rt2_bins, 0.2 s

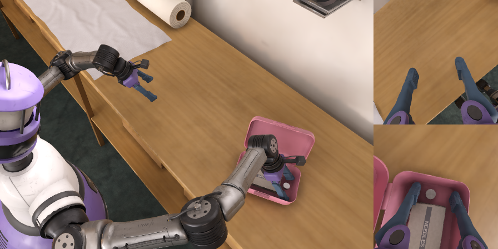R 661 -474 26, 24 -50 -83, -90 -44 0, 65. L 522 88 136, 55 -28 -79, -46 -89 0, 82. Camera 116 -606 970, 39 46 -80, 77 -64 0

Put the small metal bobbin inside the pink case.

0 129 129 154 130 126 130 88 128 128 128 128 128 128 45
